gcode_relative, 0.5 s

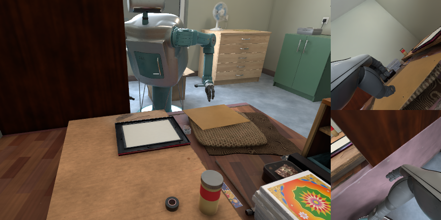R 308 -102 30, -20 81 -54, 91 -4 -40, 96, tips 15 -12 123, 21 106 124, 4 106 125. L 92 415 104, 62 33 -71, -63 -34 -70, 28, tips 15 -27 124, 21 -69 125, 4 -70 125. Camera 1338 709 616, -80 -41 -44, -46 89 2

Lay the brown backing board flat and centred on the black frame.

T2 G91 G1 X-14.4 Y-8.7 Z-49.9 A0.5 B-1.1 C-1.4 S30.3
T2 M100 (index) 0.1 2.9 0.0
T2 M100 (middle) 0.0 1.5 -1.0
